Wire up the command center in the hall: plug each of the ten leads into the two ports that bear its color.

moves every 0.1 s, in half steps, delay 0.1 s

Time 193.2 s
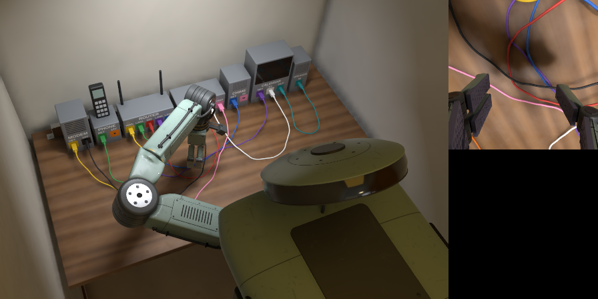C553 R493809472496600501492499600078e463748387

R461502393498442501500
R465506396498444501500
R464516400499446498500
R467528412499452498500
R474538426497460499500e526508424
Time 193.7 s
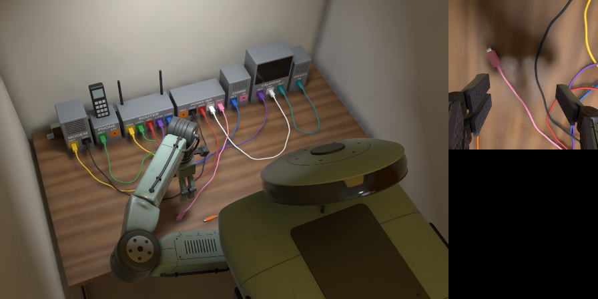C553 R484813444497600499444499583078e469749356

R481540445497470499500
R487530466498482501500
R494516483500490500500
hold
R499502498
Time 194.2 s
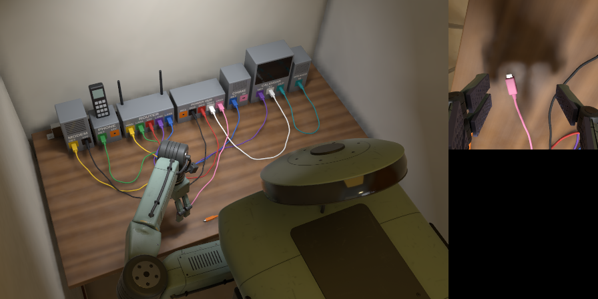C553 R481819436498600498431500572078e472751347

hold
R500500500
R503502501498498501460
R507506502498496501460
R511510502500492500460
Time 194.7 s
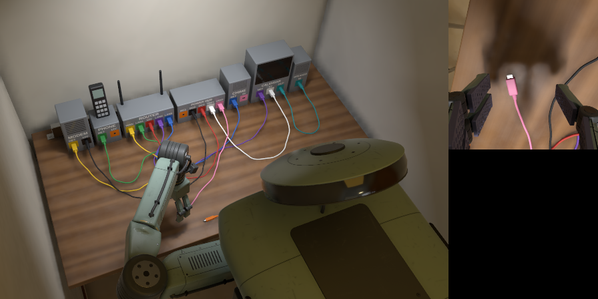C553 R481820436497600497430500571071e472751348

R516514502500486500460
R520518503500484500460
R521520505500484500466
R519520504500486500500
R513520501500488500500
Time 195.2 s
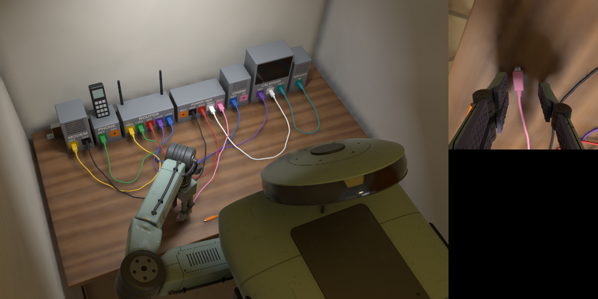C553 R486825437498600497421500561028e470752351

R509522501500492500500
R504522500
R503520501e497502503
R502514499
R500508500
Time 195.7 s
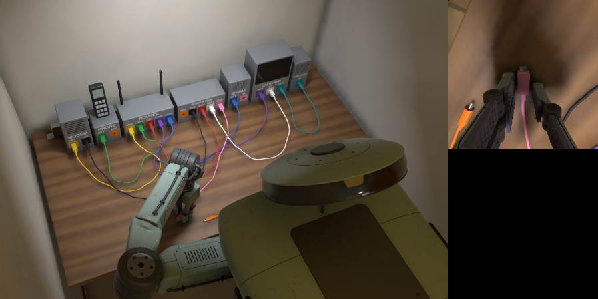C553 R488830437498600497419500558021e469753352

hold
R500502500500498500479
hold
hold
hold
hold
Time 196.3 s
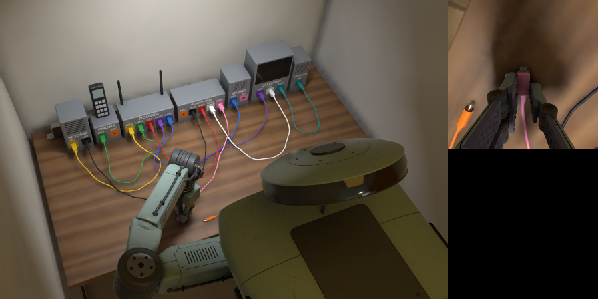C553 R488830437498600497418500558014e469753352

hold
hold
hold
hold
hold
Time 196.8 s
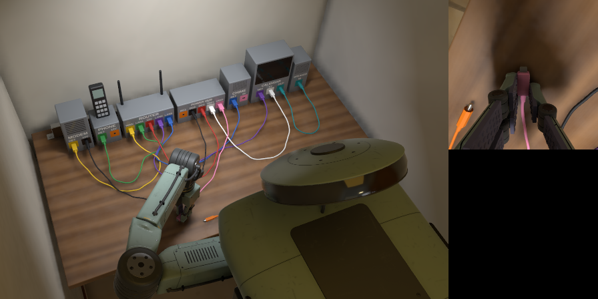C553 R488830437498600497418500558013e469753352

R498494501
R498482501
R500464500
R503450501500502500500
R505442507500504500500
R508444516500510500500
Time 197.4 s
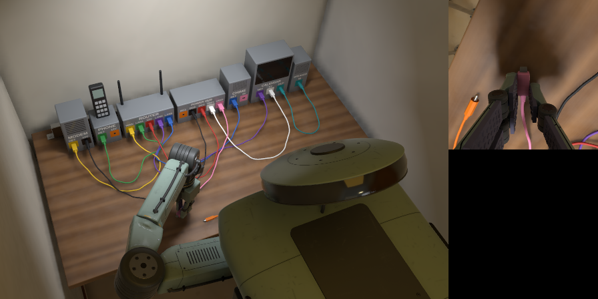C553 R488821437498600497419500558013e471749351

R519452540500522500500
R531462565500536500500e478478577
R540472583498548501500e475480602
R546478594500554500500
R549486595502554499500
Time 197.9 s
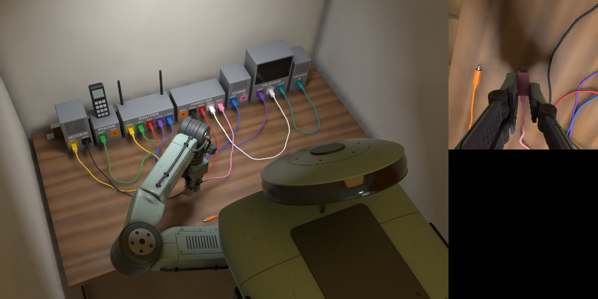C553 R494811450497600497437500578013e467744367

R549492595502554499500
R547498595500556500500
R548500597500556500500e505508614
R549502595502556499500e513510608
R548502593502554499500e518514602
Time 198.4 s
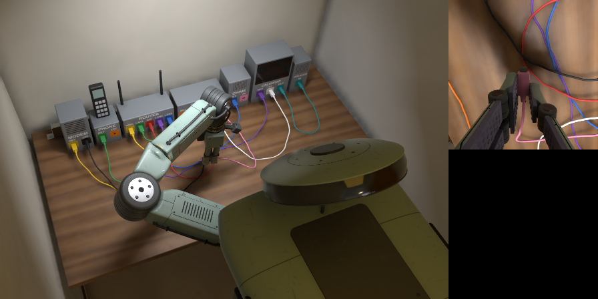C553 R509809480496600498490501600013e466747406

R547502595502554499500e524516602
R547500595502556499500e531518597
R547500595502556499500e538518593
R545502596502554499500e542518589
R546502598502556499500e549518588
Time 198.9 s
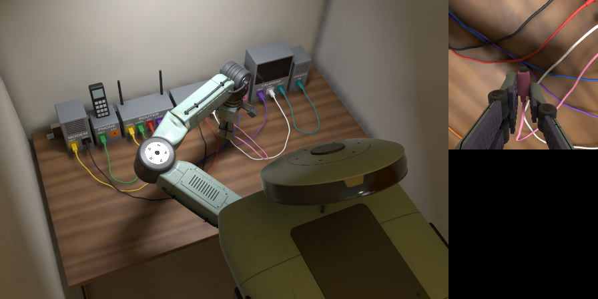C553 R523809506497600500542501591013e476751434

R545502594503554501500e552516581
R545504590503552501500e556518575
R540508583502548499500e555518565
R530518568502538499500
R523528553503530501500
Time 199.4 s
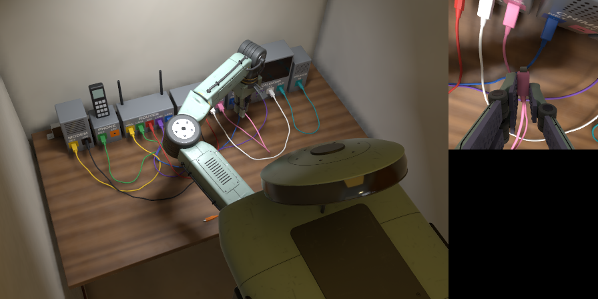C553 R534810529498600501578501563013e488755451

R516534543503524501500
R514536536502520499500
R511534528502516499500
R509528524502512499500
R508518516500508500500
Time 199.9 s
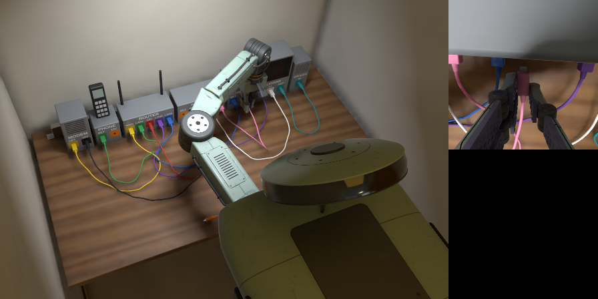C553 R539818540498600503590501543013e497762460

R504510509500506500500
R501504504
hold
hold
hold
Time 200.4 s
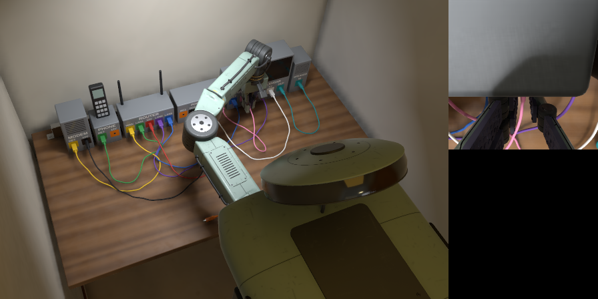C553 R541821543498600503592500539013e499764462

hold
hold
R495498508503498501500
R491498516
R493498515503500501500
R494500513
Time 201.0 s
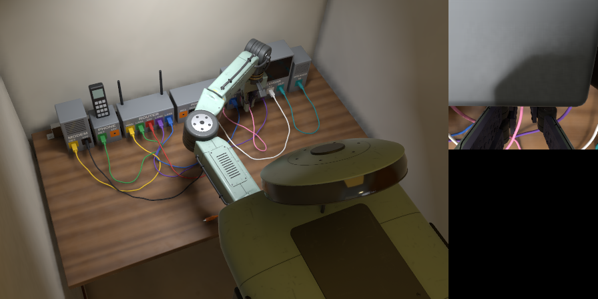C553 R540821545498600504592500540013e499764462

R494500511e506494504
R494500511
R493500515
R492502518
R492502518
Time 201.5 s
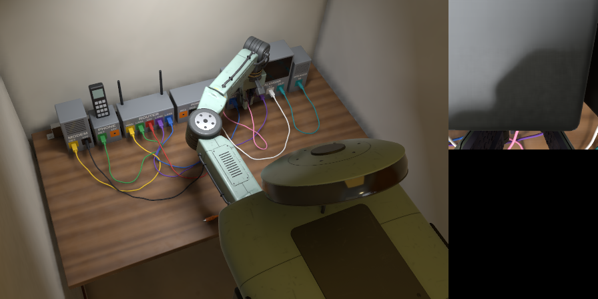C553 R539821547498600503592501539013e502763464

R491502516
R491502516
R493502515504500500500
R494502511
R496502506
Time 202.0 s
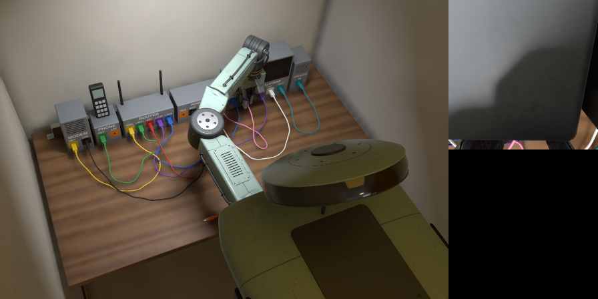C553 R539821547498600503592501540013e502764464

R498502501
hold
R498502501
hold
hold
R498500501500500500510
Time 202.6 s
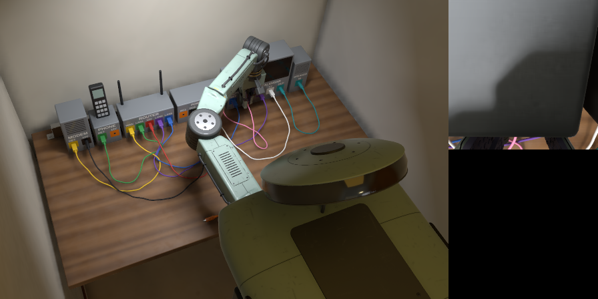C553 R539821547498600505592500540013e501764463

R498500501500500500508
hold
R500502500
R501496497
R502488495
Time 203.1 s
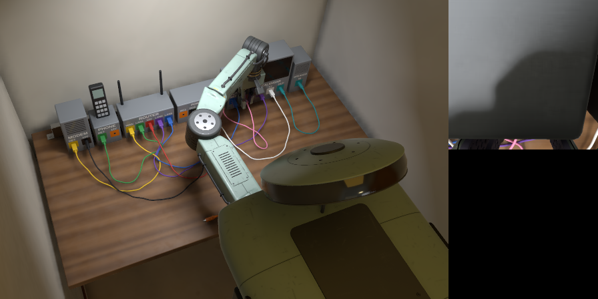C553 R538821547498600505592500540021e501764463

R499476487500496500500
R494466474500490500500
R484462453503480501500e462468467
R472464427503466501500e440464444
R462472405503454501523e431466432
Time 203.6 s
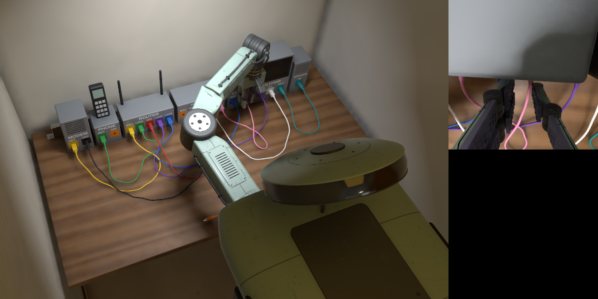C553 R536813539497600506587500550021e492757455

R457482392501446502500e426470419
R455490389501446502500e434476416
R456496384501444502500e438476410
R456500384501444502500e448478409
R458500383499444503500e455476406
